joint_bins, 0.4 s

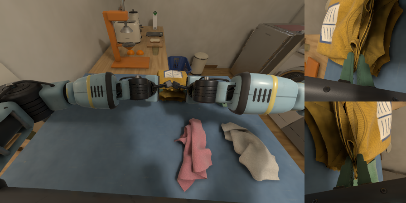R joints 125 37 -104 110 35 -68 -2, 636 -150 863, 77 2 -64, 64 1 77, 8. L joints 114 24 -92 101 33 -54 -5, 635 -17 866, 71 -40 -58, -64 -2 -77, 8. Torso joints 325. Base. Head 3 48. Camera 218 4 1224, 67 3 -74, 5 -100 0

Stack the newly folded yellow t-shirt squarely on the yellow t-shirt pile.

129 129 129 129 130 128 127 57 129 128 128 129 128 126 127 28 128 128 128 128 128 128
